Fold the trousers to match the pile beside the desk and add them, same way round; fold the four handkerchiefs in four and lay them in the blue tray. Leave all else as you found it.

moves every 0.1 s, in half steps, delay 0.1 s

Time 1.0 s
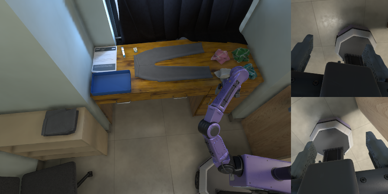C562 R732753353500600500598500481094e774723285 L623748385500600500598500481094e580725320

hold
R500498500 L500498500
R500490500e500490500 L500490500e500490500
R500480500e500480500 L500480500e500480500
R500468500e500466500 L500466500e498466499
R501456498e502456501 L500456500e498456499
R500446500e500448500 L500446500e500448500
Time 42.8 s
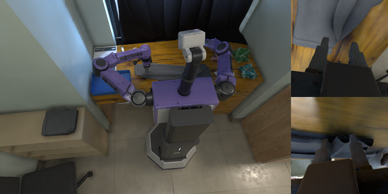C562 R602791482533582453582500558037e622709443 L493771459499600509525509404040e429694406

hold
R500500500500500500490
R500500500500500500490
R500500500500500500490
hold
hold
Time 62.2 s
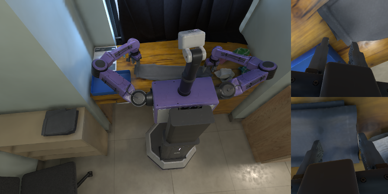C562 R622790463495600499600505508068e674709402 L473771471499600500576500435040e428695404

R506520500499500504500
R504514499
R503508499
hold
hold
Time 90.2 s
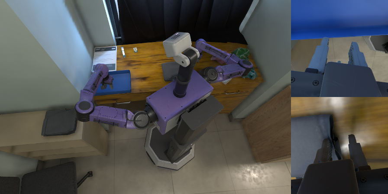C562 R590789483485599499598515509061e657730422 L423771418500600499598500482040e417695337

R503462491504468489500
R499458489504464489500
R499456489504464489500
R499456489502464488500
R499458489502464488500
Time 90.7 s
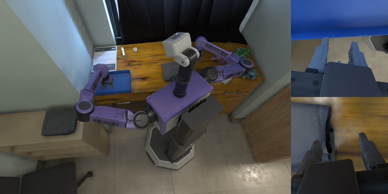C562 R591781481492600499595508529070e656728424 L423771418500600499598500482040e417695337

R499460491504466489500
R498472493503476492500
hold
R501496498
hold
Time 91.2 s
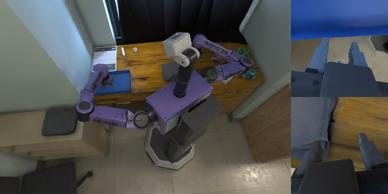C562 R591774479499600500587500549070e656726426 L423771418500600499598500482040e417695337

hold
R465508484500488500506
R430516468500478500500
R404522458500468500500
R397522455500466500500
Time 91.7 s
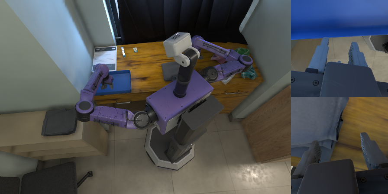C562 R582776475500600500582500557076e654724431 L423771418500600499598500482040e417695337

R395524455500466500500
R401526455498468499500
R423530464500474500500
R449536477500482500500
R469540485499488502500
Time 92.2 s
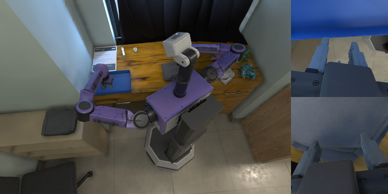C562 R564781467501600500569499573076e646717445 L423771418500600499598500482040e417695337

R480542491499492502500
R487530494499494502500
hold
hold
hold
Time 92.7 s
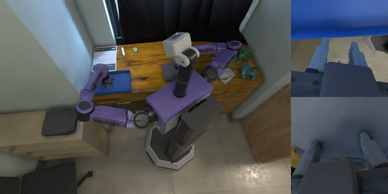C562 R561788465500600500565500576076e641715450 L423771418500600499598500482040e417695337

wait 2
R500502500
hold
R500504500
R500504500
R500506500
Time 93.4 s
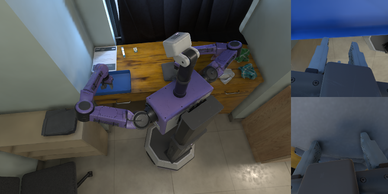C562 R561788465500600500565500576076e641715450 L423771418500600499598500482040e417695337

hold
R500504500
R500504500
R500504500
R500504500
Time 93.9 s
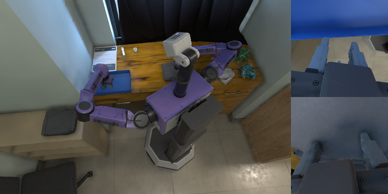C562 R561789465500600500565500576076e641715451 L423771418500600499598500482040e417695337

R500504500
R500506500
hold
R500504500
R500504500
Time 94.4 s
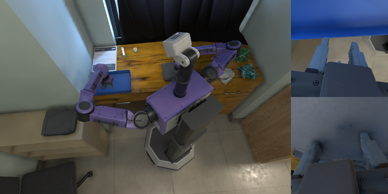C562 R561790465500600500565500576076e641715451 L423771418500600499598500482040e417695337

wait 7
R500502500
hold
R500504500
hold
hold
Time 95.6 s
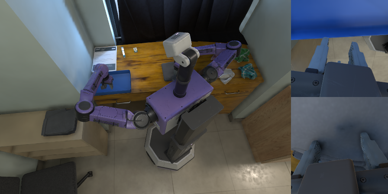C562 R561791465500600500565500576076e641715451 L423771418500600499598500482040e417695337

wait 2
R494502500500506500500
R482502498500516500500
R472502497500526500500
R464502494500532500500
R462502494500532500500
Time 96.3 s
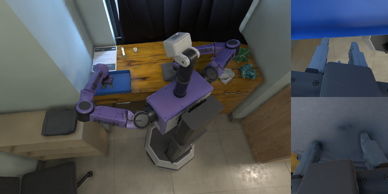C562 R559791465500600500570500571076e638713453 L423771418500600499598500482040e417695337

R461502496500532500500
R463502496502534501500
R463502496502534501500
R464502494502534501500
R463502496499532502500
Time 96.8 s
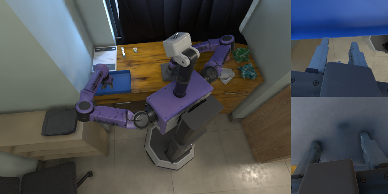C562 R550792464501600500587499550076e628709461 L423771418500600499598500482040e417695337

R463502496499532502500
R461502496499532502500
R462502494500532500500
R462502494499534502500
R463502496499534502500
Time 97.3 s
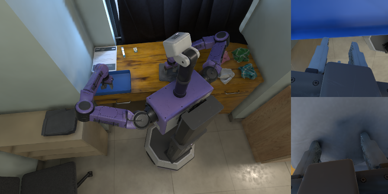C562 R542792463501600500596499527076e619706465 L423771418500600499598500482040e417695337

R463502496499534502500
R470502496500526500500
R480502497500516500500
hold
hold
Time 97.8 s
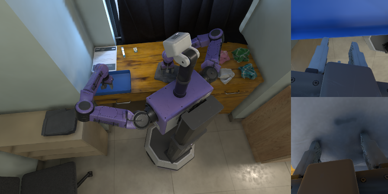C562 R536792462501600500600499508076e612703468 L423771418500600499598500482040e417695337

hold
hold
R500504500
R500506500501500498500
R502506501502498494500
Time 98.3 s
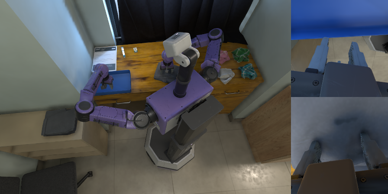C562 R536792462501600500600499508076e612703468 L423771418500600499598500482040e417695337

R502506501
R500506500501498496500
hold
hold
hold
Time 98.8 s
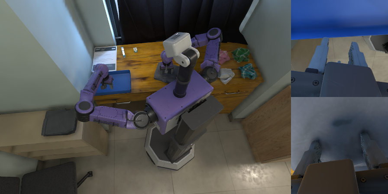C562 R536793462504600501600496508076e610703468 L423771417500600499598500482040e417695337

hold
hold
R502506501
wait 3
R496506501500504500500
R487506502498514499500
R478506503498522499500
R471506505500526500500
R468506506500528500500
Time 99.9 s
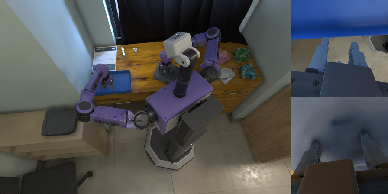C562 R533793462505600500600495498076e606702469 L423771417500600499598500482040e417695337

R468506506500528500500
R469506504500528500500
R471506505499526502500
R471506505499528502500
R468508506499528502500
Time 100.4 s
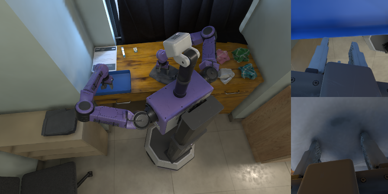C562 R527793463505600499598495480076e600700470 L423771417500600499598500482040e417695337

R468508506500528500500
R468506506500528500500
R469506504500528500500
R471508505500528500500
R472508503500526500500
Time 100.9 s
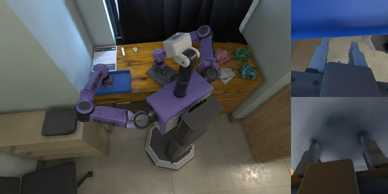C562 R520793464504600498591495458076e591698470 L423771417500600499598500482040e417695337

R470508501500526500500
R469506498499526502500
R470506494499528502500
R470506494500526500500
R470508494500526500500
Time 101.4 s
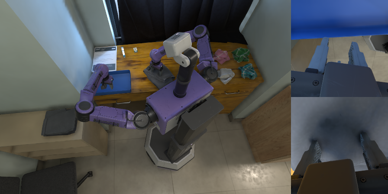C562 R515793464504600497582495442076e586697470 L423771417500600499598500482040e417695337

R471506492500526500500
R471506492500528500500
R471506492500526500500
R470508494499526502500
R470508494499526502500
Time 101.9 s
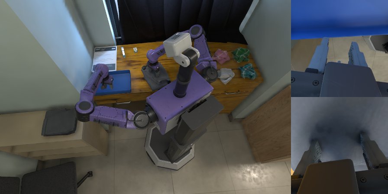C562 R509793462504600497569495428076e579695469 L423771417500600499598500482040e417695337

R470508494500526500500
R477506494498522499500
R484506497
hold
hold
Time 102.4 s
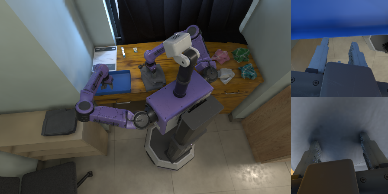C562 R504793461503600496557495418076e573694468 L423771417500600499598500482040e417695337

hold
hold
R500508500500500500500
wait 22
R492506491
R485506480
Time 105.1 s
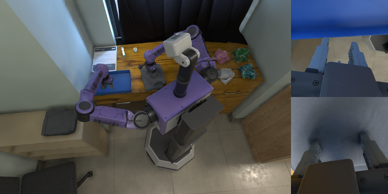C562 R504793461503600496557495418076e573694468 L423771417500600499598500482040e417695337

R478506472
R475506468
R475506467
R475506467
R475506467499500502500
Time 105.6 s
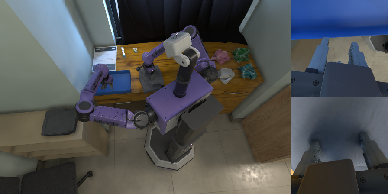C562 R499793455503600496556495418076e566691465 L423771417500600499598500482040e417695337

R475506467
R475506467
R475506467
R477506467
R477506469
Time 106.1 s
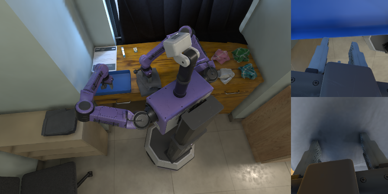C562 R494793449502600496556496417076e558687459 L423771417500600499598500482040e417695337

R481506475
hold
hold
hold
hold
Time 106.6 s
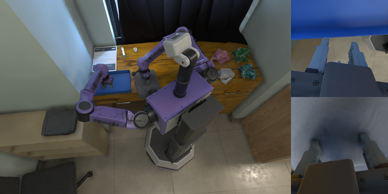C562 R491793445502600496556496417076e555686457 L423771417500600499598500482040e417695337

Re496496494
R500498500e500498500
R500484500500494500500e504486495
R500466500500488500500e508472490
R503450499500484500500e509458480
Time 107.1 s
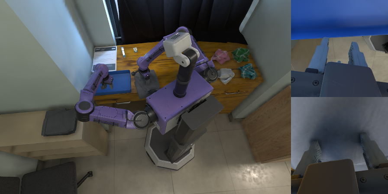C562 R491791445502600496557496418076e555685456 L423771418500600499598500482040e417695337

R504442499500482500500e512452477
R518448508500476500500e523454482
R534458518500466500500e536460493
R547468524499458502500e551470506
R553470526499454502500e560480516
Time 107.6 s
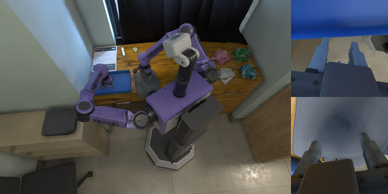C562 R495780447502600497574496432076e561675453 L423771417500600499598500482040e417695337

R554472528501454503500e565488520
R554470528502454501500e569494521
R552472528502454501500
R552472528502454501500
R552472528501454503500
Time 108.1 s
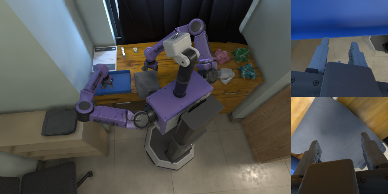C562 R505775452502600498591498458076e573673457 L423771418500600499598500482040e417695337

R554472526499454502500
R554470526500454500500e576508513
R552472528502456501500e575512510
R552472528502456501500e575514508
R550472527502456501500e572516505
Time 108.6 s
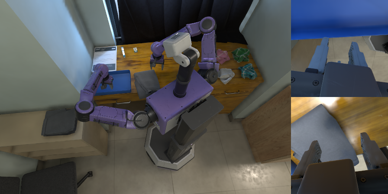C562 R516768458500600499600500491076e589674459 L423771418500600499598500482040e417695337

R536480518500468500500
R520490509
L500500500
hold
hold
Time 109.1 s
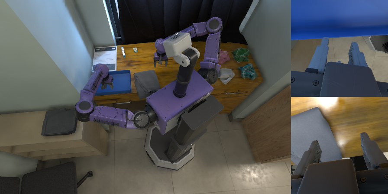C562 R522765461500600500600500509076e599676460 L423771418500600499598500482040e417695337

hold
R500498500 L500496500
R500490500e500488500 L500490500e500490500
R500478500e500476500 L500478500e500478500
R500462500e500462500 L500464500e500462500
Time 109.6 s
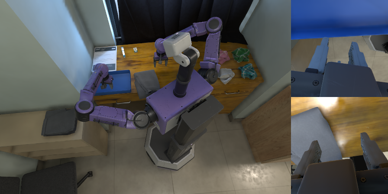C562 R522764461500600500600500508076e599676460 L423770418500600499598500482040e417695337

R501450498e501452498 L500450500e500452500
R500438500e503444497 L500438500e501444498
R500436500e503442497 L500436500e501442498
R500440500e501444498 L500440500e501444498
R500446500e500446500 L501446498e500446500
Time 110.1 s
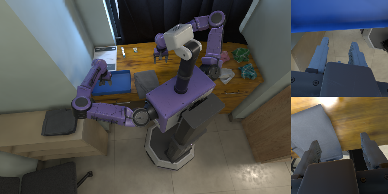C562 R522751461500600500600500508076e599663460 L423757418500600499598500482040e417682337

R500448500e500446500 L500448500e500446500
R500448500e500446500 L500446500e500446500
R500446500e500446500 L502446501e500446500
R500446500e500446500 L502446501e500446500
R500446500e500446500 L500448500e500448500
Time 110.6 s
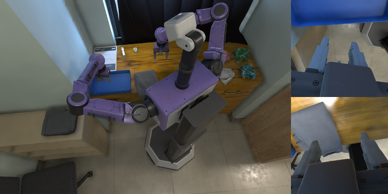C562 R522740461500600500600500508076e599652460 L423746418500600499598500482040e417671337

R500448500e500448500 L500448500e500448500
R500452500e500450500 L500450500e500450500
R500452500e500452500 L500450500e500450500
R501452498e500452500 L500452500e500452500
R501450498e500452500 L500452500e500452500
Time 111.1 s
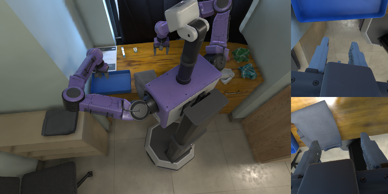C562 R522729461500600500600500508076e599641460 L423735418500600499598500482040e417660337

R500452500e500452500 L501454498e500452500
R500460500e499454504 L501460498e500454500
R500472500e496464505 L500472500e497464501
L500486500
hold
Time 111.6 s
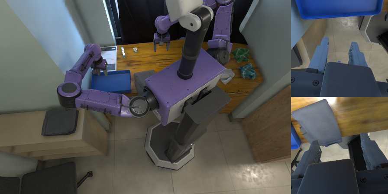C562 R522722461500600500600500508076e599633460 L423728417500600499598500482040e417652337

L500498500
hold
hold
hold
R511500504500496500500 L528522503510510508524
R523502506500492500500 L557548506518520515500
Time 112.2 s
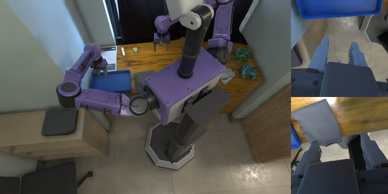C562 R522722461500600500600500508076e599632460 L423727418500600500598500482040e417651337

R533502509500488500500 L582568506525526521500
R535502508500488500500 L589570506527528521500
R535502508502488501500 L590570507528530522500e496522513
R535502508500488500500 L589570506528530522500e496528524
R534502507500488500500 L588570508528530522500e496534537
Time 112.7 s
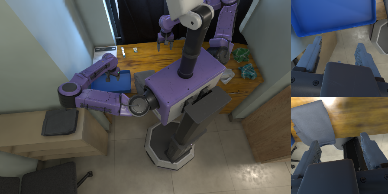C562 R529722463500600500599500516076e605634460 L439741419486597518592520466064e416654338

R533502509500488500500 L588570508528530522500
R535504509500490500500 L590570509528530522500
R537504508500490500500 L591568505528528522500
R544504506501486498500e549528493 L584562494528526524500
R552506502501480498500 L578556480527522528500
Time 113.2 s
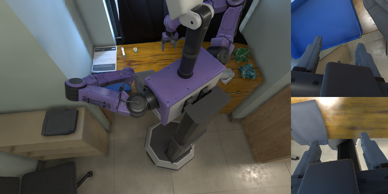C562 R536723465499600500597501525076e614637459 L458756421477588541578543453064e417663349

R556508502500478500500 L573552470526518530500e527590566
R557508500500476500500 L575548466527516532500
R559510501500476500500 L575548466527516532500
R559508501501476498500 L575548466527518532500
R559508501501478498500 L573548465525518532500
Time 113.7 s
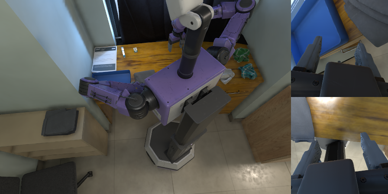C562 R548725465499600500591501541076e628646456 L474768414465572560559567455064e423681364

R559508501501478498500 L573548463525518532500e570624530
R557510500501476498500e564594466 L573548463525516532500e581616529
R559510501500476500500 L577546464525516532500e591610524
R564510504500476500500 L585546471523514531500e598610509
R569508508501474498500e547626440 L593548480522512530500
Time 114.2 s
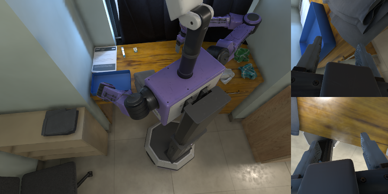C562 R561726466499600500583501556076e642664449 L490778407459550576535586463064e438706372

R571508509501474498500 L599548487519510532500
R571508509501474498500 L594546489516508528500
R551506506 L566532490510506520500
R528504503 L534516494505504510500
R509500503499498496500
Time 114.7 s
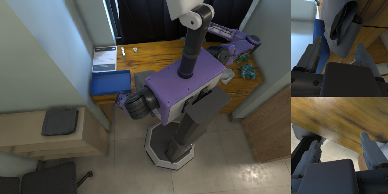C562 R574728467498600500572501569076e650689434 L509787404456531584514595473064e461728368

R499500502
hold
R500500500500500500500 L500500500
hold
hold
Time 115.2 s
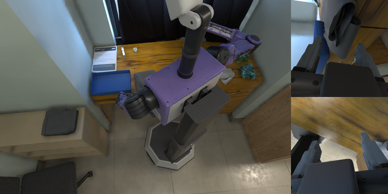C562 R574728468500600500572500570076e650689435 L509788404456531584514595473064e461728368

hold
L492518512500500500526
L484534522
L482548530
L481548532e523488531
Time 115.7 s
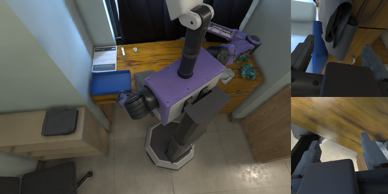C562 R574728468500600500572500570076e650689435 L507791407456531584514595473090e462728369

L480534535e521480539
L475518542e511472542
L474504548
L473500550
L475500551
